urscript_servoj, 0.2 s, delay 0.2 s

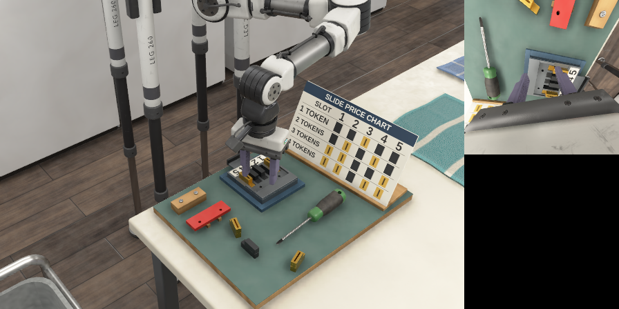R joints -33 97 90 107 -95 -88 -16, 698 -168 84, 2 1 -100, -84 -54 -2, 53. Torso joints 656. Camera 1483 -721 915, -66 41 -63, 52 85 0
servoj([-0.5750, 1.6883, 1.5782, 1.8641, -1.6615, -1.5375, -0.2825])
rq_move(133)
set_torso([0.656])

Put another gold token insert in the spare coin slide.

servoj([-0.3999, 1.7025, 1.6212, 1.5074, -1.6626, -1.5401, -0.7853])
